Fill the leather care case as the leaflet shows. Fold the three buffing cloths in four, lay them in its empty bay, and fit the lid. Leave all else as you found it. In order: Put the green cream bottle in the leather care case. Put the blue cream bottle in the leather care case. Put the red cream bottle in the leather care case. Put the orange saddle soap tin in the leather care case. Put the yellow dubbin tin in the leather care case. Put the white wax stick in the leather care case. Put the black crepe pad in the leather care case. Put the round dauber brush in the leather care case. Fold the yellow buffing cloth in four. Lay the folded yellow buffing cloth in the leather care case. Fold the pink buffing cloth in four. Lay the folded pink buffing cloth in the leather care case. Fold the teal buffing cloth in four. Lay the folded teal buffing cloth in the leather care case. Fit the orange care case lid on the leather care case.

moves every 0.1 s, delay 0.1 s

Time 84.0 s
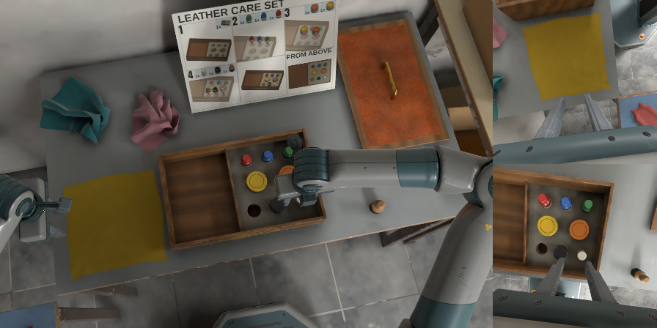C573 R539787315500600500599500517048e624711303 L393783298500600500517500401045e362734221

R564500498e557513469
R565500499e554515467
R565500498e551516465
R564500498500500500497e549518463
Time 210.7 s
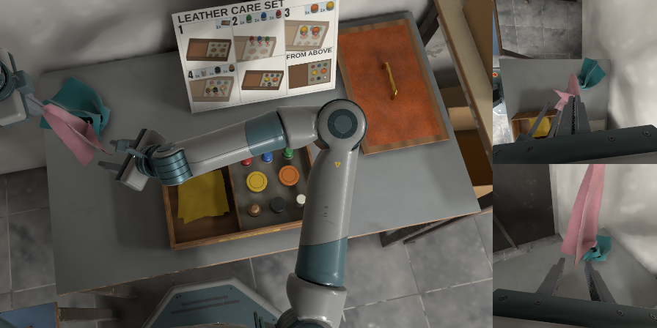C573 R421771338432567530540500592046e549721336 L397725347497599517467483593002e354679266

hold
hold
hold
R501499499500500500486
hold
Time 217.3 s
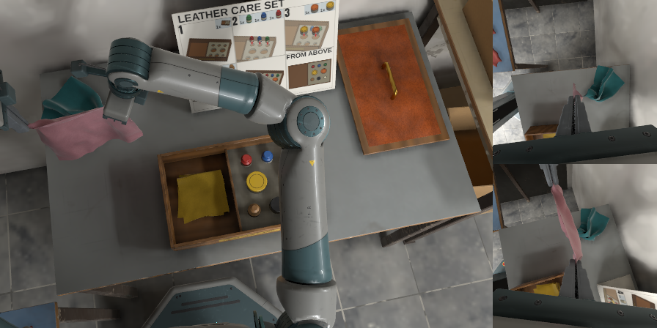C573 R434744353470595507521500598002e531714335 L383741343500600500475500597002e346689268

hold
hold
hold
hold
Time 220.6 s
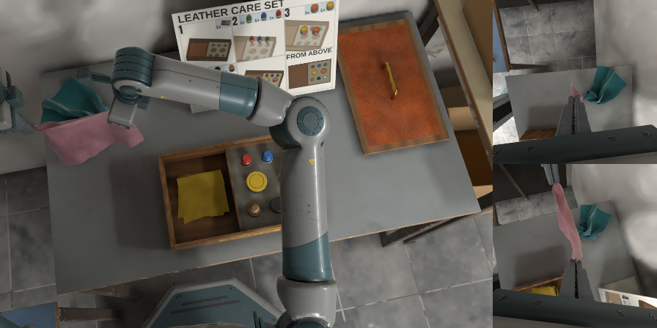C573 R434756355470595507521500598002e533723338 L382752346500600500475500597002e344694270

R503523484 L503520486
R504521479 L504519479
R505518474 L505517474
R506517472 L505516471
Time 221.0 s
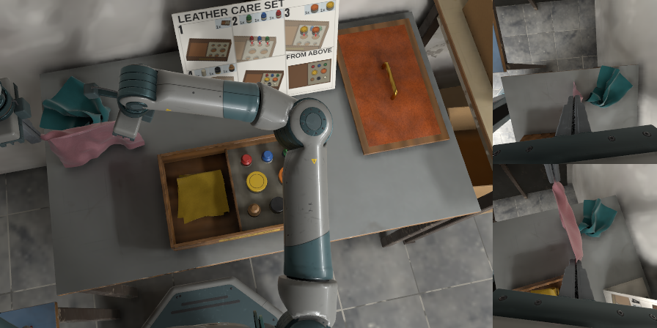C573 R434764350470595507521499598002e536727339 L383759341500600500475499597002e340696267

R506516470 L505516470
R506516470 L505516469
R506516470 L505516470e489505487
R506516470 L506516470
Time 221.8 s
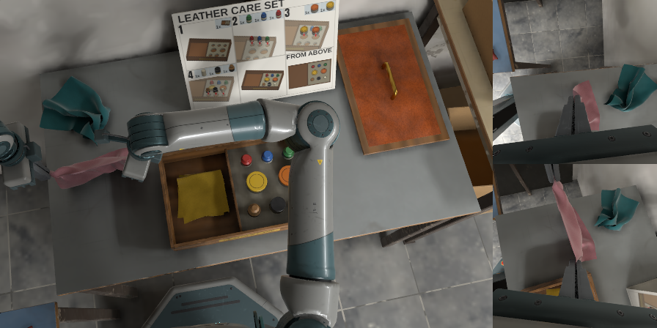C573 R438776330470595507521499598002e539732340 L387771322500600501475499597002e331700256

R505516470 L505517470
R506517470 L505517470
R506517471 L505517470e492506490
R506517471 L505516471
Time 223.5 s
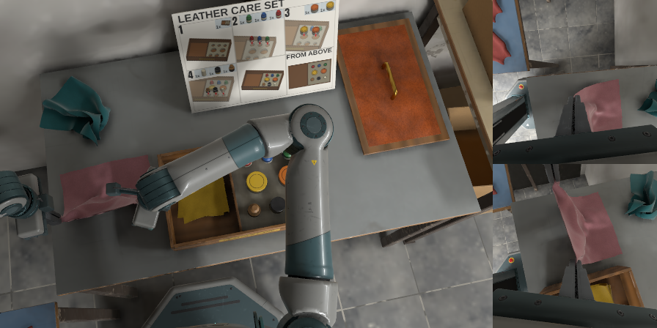C573 R441789310470595506522501598002e537738340 L390785301500600499475501597002e324706248

R498501522493506497500 L498507518493500499500
R497502525492507496500 L497508521492500499500
R497503526491507496500 L496509523492500499500
R497505527490506497500 L496510523491500499500e514502528
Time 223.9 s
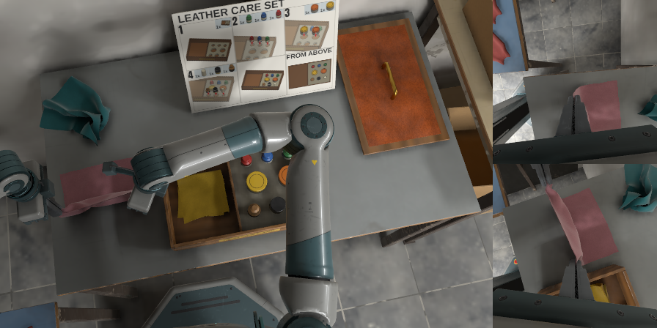C573 R440790317474597500528508596002e538739340 L389787307502600491475509596002e327707254

R497507527490504498500 L496512523490500499500
R497510528489502498500 L496514524489500499500
R497513528489501498500 L496516525489500499500
R497514527488501498500 L496517524488500499500
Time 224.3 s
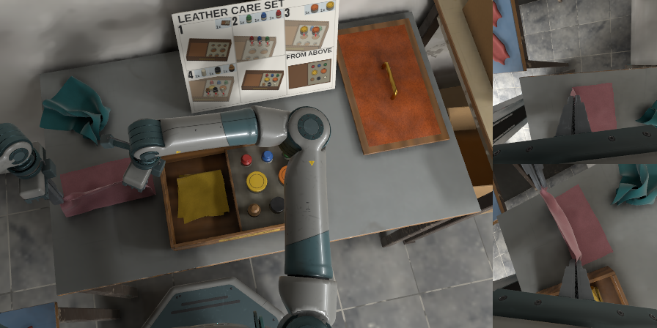C573 R438793326478597488533519593002e537743341 L387792315504598479475522594002e331708264

R497516525488501498500 L496518523488500499500
R497516524488500499500 L496518522488500499500
R498517522488500499500 L496519520489501499500
R498517521489500499500 L496519518489501499500
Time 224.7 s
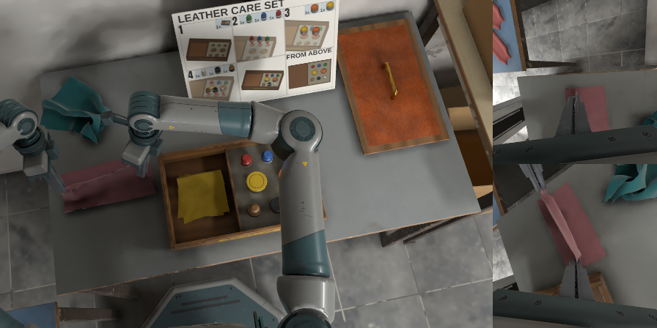C573 R436799336480594472534533588002e532751341 L386799324507593463476537590002e338715278

R498518518489500498500 L497519516489500499500
R498517516489500498500 L497518515490500499500
R499515514490501498500 L498516513491500499500
R500512512492501499500 L498513510493501500500
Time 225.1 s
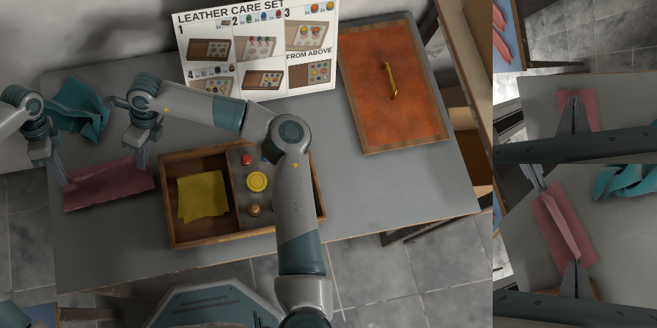C573 R435805341482591461534542584002e528755341 L384804329509588453476547585002e343720286

R501509509495501499500 L499510507494501500500
R501505505497500500500
L499502501
L499500499
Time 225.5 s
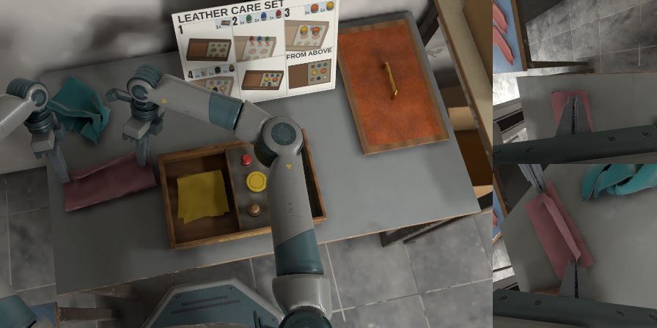C573 R435808344483588455535548581002e524758340 L384808332509585448477553582002e347725292

hold
hold
R502495497502500500500 L500495496502500501500
R503491493503500500500 L501491494504500501500e496489493
R504485488506500500500 L501485490506500502500
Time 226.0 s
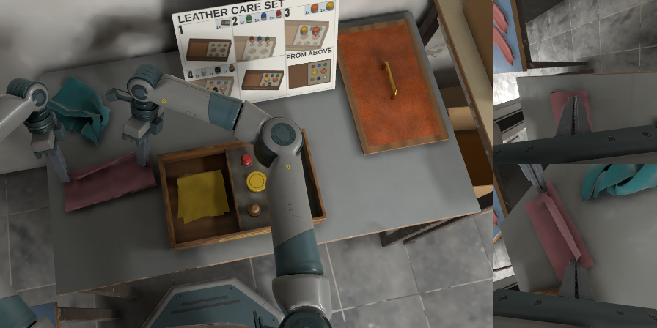C573 R435808344483588456535547581002e525758340 L384808332509585449477552582002e346724291

R505480485508500501500 L502480487508500502500
R505477483509500502500 L502478486509500502500
R506477482509500502500 L502477485510500502500
R506481479508500501500 L502481484509500502500
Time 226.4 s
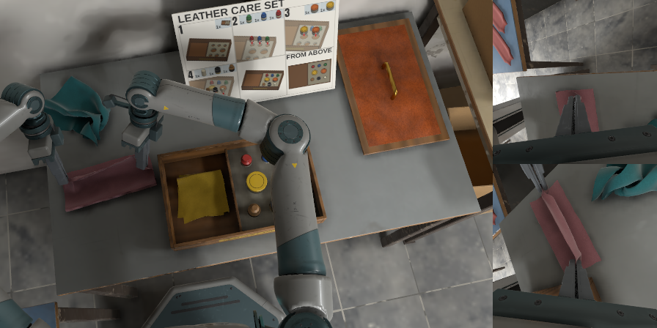C573 R436803340482591463534541584002e528754341 L385803329508589455476545586002e343718285

R506486477506500501500e514487501 L503485482507500501500
R506492475505500501500e513492501 L503490481505500501500
R506498475 L502495482504500501500
R505503481500500500500 L502501487500500500500
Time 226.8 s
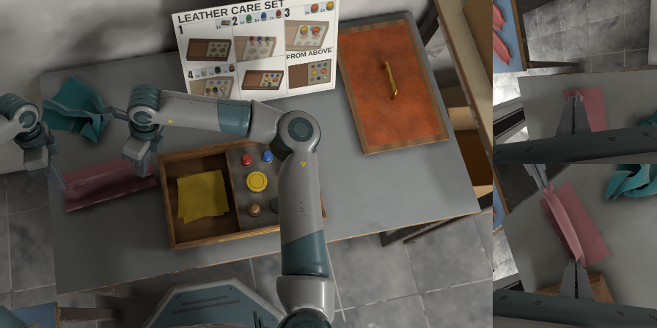C573 R437798333481594470534535587002e533750341 L386798324507593464476537590002e338714278

R504506490497500500500 L501506494496500500500
R502510500494500499500 L500511502493500499500
R500513507492500499500 L499514507491501499500
R499515510491501498500 L498515510490501499500
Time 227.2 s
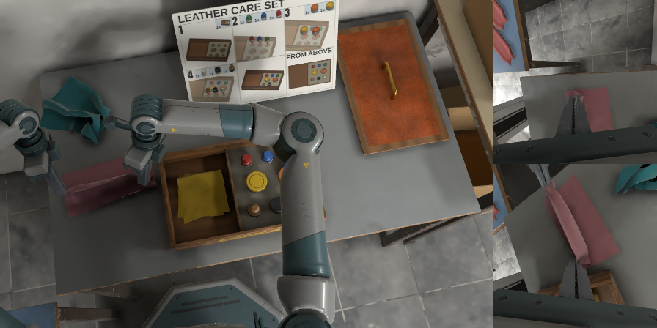C573 R438800329481593467534537586002e533753341 L386800322507591460476540588002e339716279

R499515511491501498500 L498516511490500499500
R500514511491500499500 L498515510491500499500e518514525
R500512510492500499500 L498513509492500500500e517514523
R500509508494500499500 L498510507493501500500
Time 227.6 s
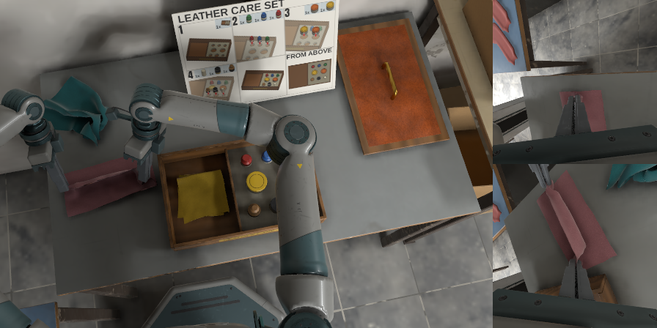C573 R437805333483589458535545582002e531757341 L385805325509587451477550584002e342720285

R501507506496500499500 L499508505495501500500
R501504503 L500504502497500500500
R501501501499500500500 L500501500
hold
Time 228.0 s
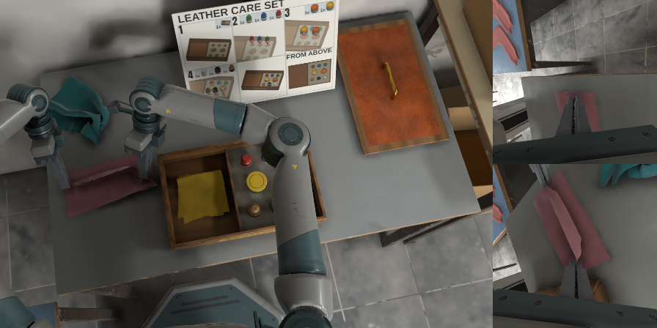C573 R437808335484587453535550579002e528759340 L385808328510583445478556580002e346724290

hold
R502499499
hold
R502497498501500500500 L500497498
R502493498503500500500 L500493496502501501500
R502487497505500501500 L501488494505501501500
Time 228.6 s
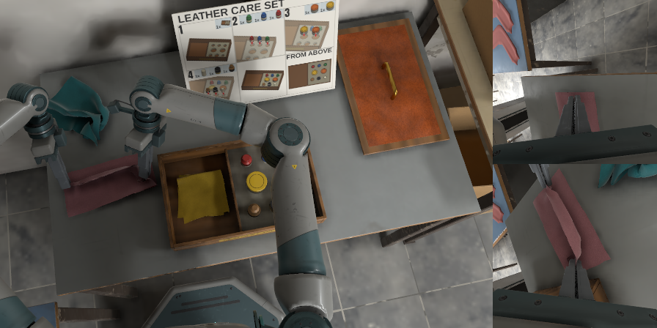C573 R437808335484587453535550579002e528759340 L385808328510583445477556580002e346724290

R503482496508500501500 L502482492508500502500
R503478495510500502500 L503477490509500502500
R503476495511500502500 L502475489510500502500
R503476495511500502500 L503476489510500502500
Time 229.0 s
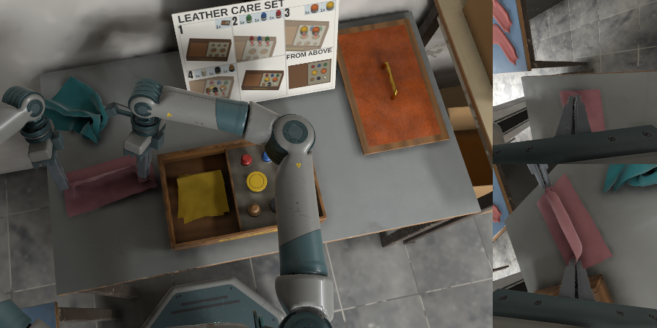C573 R437801334482591462535542584002e531754341 L386801325508588454477547585002e342718284

R504478494511500502500 L503477488510500502500
R504481492511500502500 L503479487510500502500e489482477
R505484489511500502500 L504481485511500502500e488483476
R505487487511500502500 L504484484511500502500e488485476
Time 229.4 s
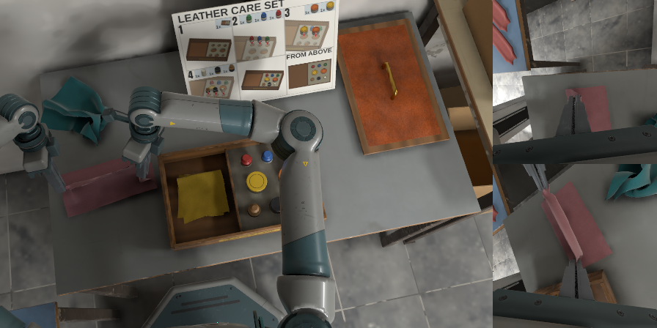C573 R438796332480594472534533588002e534749341 L386795322507593463476537589002e338713278

R505490485512500502500 L505486483511500502500
R505492484512500502500 L505488482511500502500
R506493483512500502500 L505489482511500502500
R506494483511500502500 L505489481511500502500
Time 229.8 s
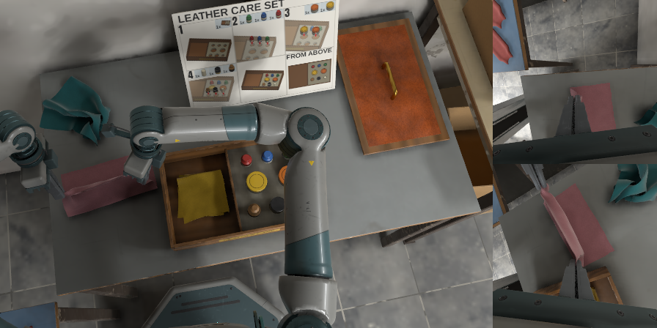C573 R439793327478597487533520592002e537744341 L388791316504597477475524594002e333708267

R506496482511500502500 L505491481511500502500
R506498482511500502500 L505493481512500502500
R506500481511500502500 L505496481512500502500
R506503480511500502500 L505498481511500502500
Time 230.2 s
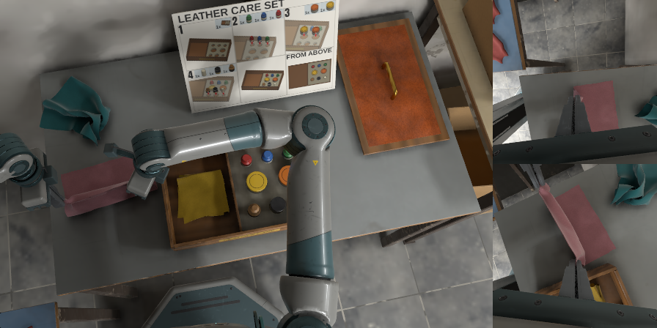C573 R441792322476597498533510594002e539741341 L390789311502599488474512596002e330706260

R507507480511500501500 L506501481511501502500
R507508481511500501500e496492499 L506504481510501502500
R506508482510500501500 L505505483510500502500e493500484
R505507484508500502500 L504504485508500501500
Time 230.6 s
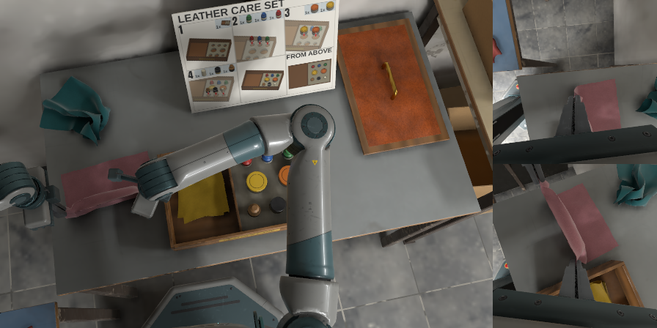C573 R443795315474596512533498594002e538738340 L391790304499600502475498597002e326706252

R504506487506500501500 L504503488507500501500
R503504491504500501500 L503501492
L502501495
L501500498501500500500
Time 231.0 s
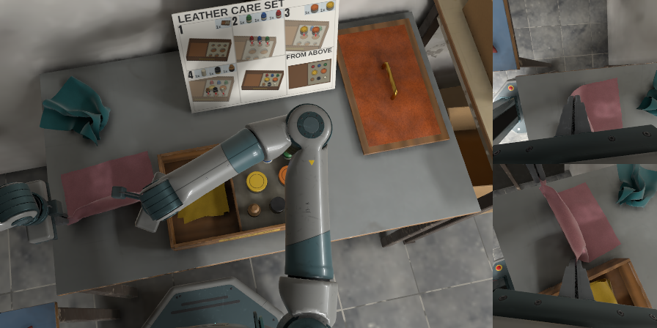C573 R444797312473595517533493594002e537738340 L392791301499600508475492596002e325706249

L501499499
hold
hold
R501498502499500500500 L500498501499500500500
R500498505497500499500 L500498504497500500500
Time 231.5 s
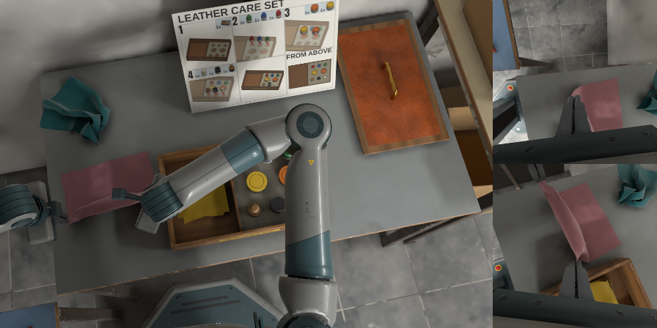C573 R444797312472595517533493594002e537738340 L392791301499600508475492596002e325707249

R499497509494500499500 L499497509494500500500
R498497512491500499500 L498497512491500499500
R498496514490500499500 L497497514490500499500
R497496514489500499500 L497497515489500499500
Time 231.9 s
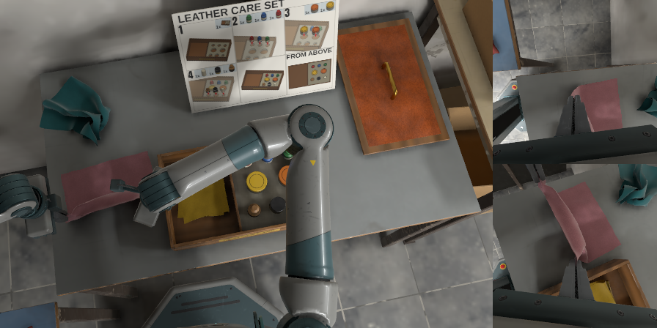C573 R443796315474596511533498594002e538739340 L392790304500600502475498597002e326706252

R497496514490500498500 L497498515489500499500
R497498515490500498500 L496499515489500499500
R497500515490500498500 L496501515490500499500
R496501516489500499500 L496504515490500499500
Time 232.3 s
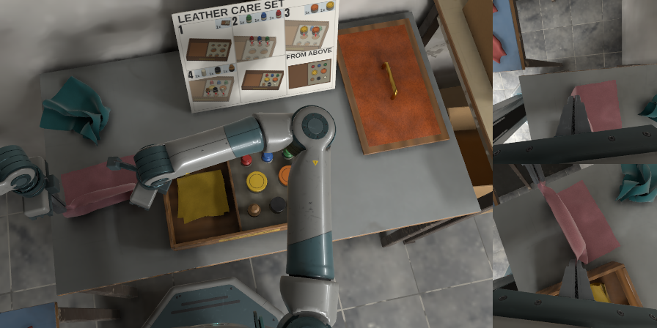C573 R442795320476597499533509594002e539741341 L390790309502599489475511596002e329706259

R496503516489500499500 L497506516490500499500
R497504516489501499500 L496508516489500499500
R497505515489501499500 L496509516489500498500
R497505515489500499500 L496509516489500498500e515509528
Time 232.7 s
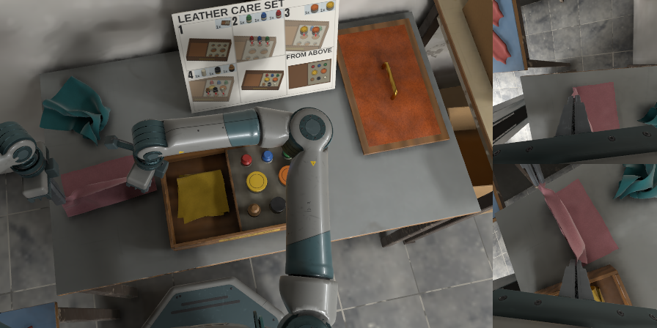C573 R440797326478596484533522592002e538746341 L388792316504597475475525594002e334709269

R497506515490500498500 L496510515489500499500e516509528
R497507514490500498500 L497511514490500499500e517511529
R498509513490500498500 L497513513490500499500e517514528
R498509512489500499500 L497514513490500499500
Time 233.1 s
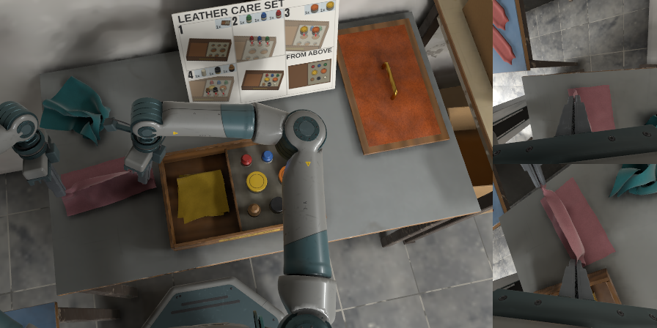C573 R438799331481594472534533588002e534750341 L387796321507593463476538589002e338713277

R498510512489501499500 L497514512489500499500
R498511512489501499500 L497514512489500499500
R498510510490501499500 L497514510490500499500
R498509508491500499500 L497513509491500499500
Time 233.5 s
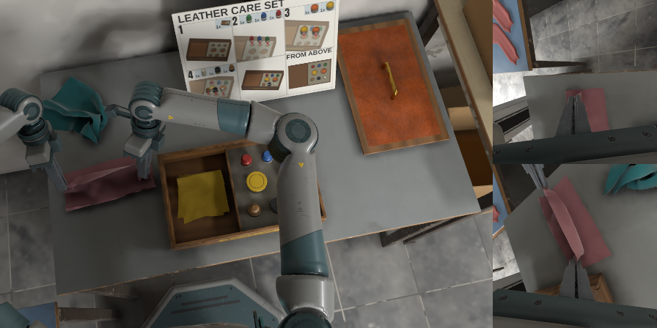C573 R437803335482590460535544583002e530755341 L385801325509587451477549584002e344718286

R499507507493500499500 L498510506493500499500
R500505505495500499500 L499507505495501500500
R501503503 L500504502497501500500
hold
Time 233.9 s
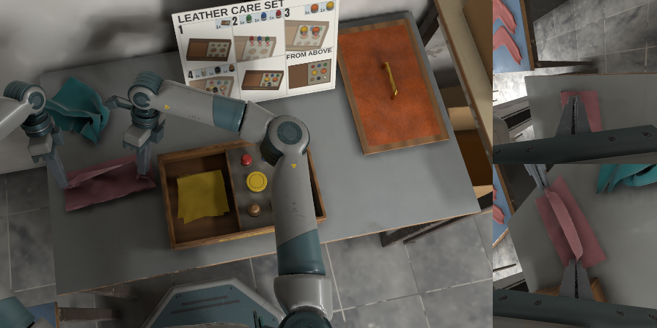C573 R436805338484587453535550579002e527757340 L385805328510583444478556580002e347723291

hold
hold
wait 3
R502499498
R502500496499500500500 L501500498499500501500
